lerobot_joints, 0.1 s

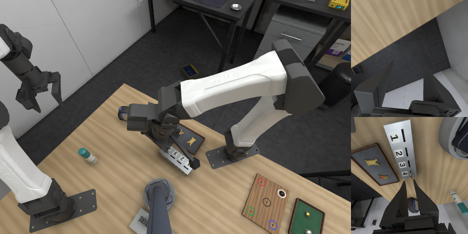R joints 74 -9 124 54 100 39, 130 -70 72, 23 14 -96, -56 83 -1, 20. L joints 1 27 75 81 90 -1, 397 295 108, -4 -1 -100, 3 100 -1, 75. Camera -95 -22 631, 50 -17 -85, -32 -95 0
{"right_j1.pos": 73.8, "right_j2.pos": -9.4, "right_j3.pos": 123.6, "right_j4.pos": 54.3, "right_j5.pos": 100.4, "right_j6.pos": 38.9, "right_grip.pos": 26, "left_j1.pos": 0.8, "left_j2.pos": 26.8, "left_j3.pos": 74.8, "left_j4.pos": 80.8, "left_j5.pos": 89.7, "left_j6.pos": -0.7, "left_grip.pos": 100}

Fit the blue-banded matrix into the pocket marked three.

{"right_j1.pos": 74.2, "right_j2.pos": -9.4, "right_j3.pos": 123.6, "right_j4.pos": 54.3, "right_j5.pos": 100.8, "right_j6.pos": 39.1, "right_grip.pos": 26, "left_j1.pos": 0.8, "left_j2.pos": 26.8, "left_j3.pos": 74.8, "left_j4.pos": 80.8, "left_j5.pos": 89.7, "left_j6.pos": -0.7, "left_grip.pos": 100}
